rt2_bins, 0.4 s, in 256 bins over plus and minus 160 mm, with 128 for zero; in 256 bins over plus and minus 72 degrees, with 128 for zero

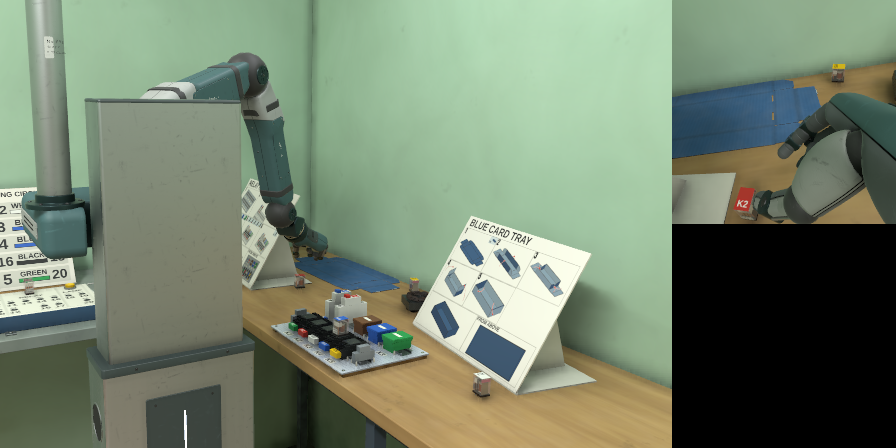R 389 -545 111, 71 -15 -68, -36 -92 -17, 24, tips 15 19 124, 15 74 125, 6 43 74. Base. Camera -1225 361 556, 84 -52 -19, -52 -85 2

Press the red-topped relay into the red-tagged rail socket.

0 138 129 108 113 132 136 190 128 128 128 128 128 128 128 128 128 128 128 128
